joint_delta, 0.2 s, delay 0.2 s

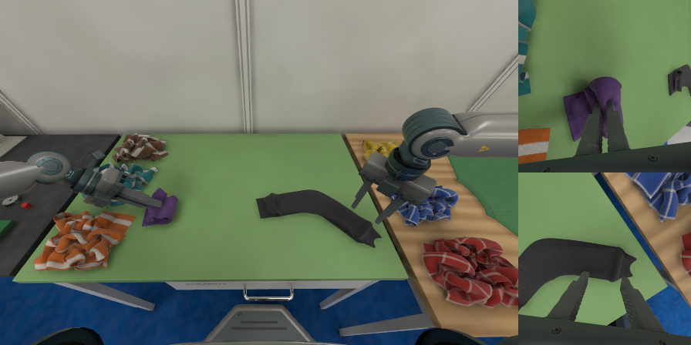R joints 111 63 -115 139 -88 79 -62, 406 -298 908, 0 0 -100, -70 -72 0, 56. L joints 87 82 -107 117 117 -49 26, 464 332 841, 9 -63 -77, 11 -76 63, 8. Torso joints 647. Base. Head 0 48. Camera 133 1 1371, 67 0 -75, 0 -100 0

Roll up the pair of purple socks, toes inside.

L484512503481548505438497 B500500500
